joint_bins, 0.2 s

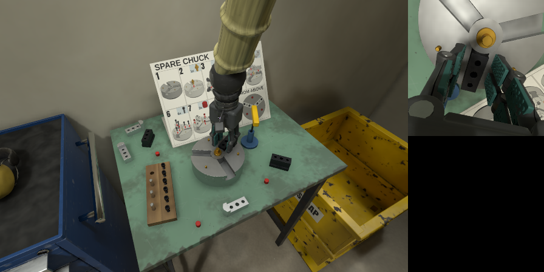R joints 141 -7 -5 116 20 -26 48, 662 -225 93, 1 -1 -100, 91 41 0, 40. Torso joints 652. Camera 297 52 582, 61 -34 -71, -52 -85 -4

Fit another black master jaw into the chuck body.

137 134 128 132 115 125 111 91 128
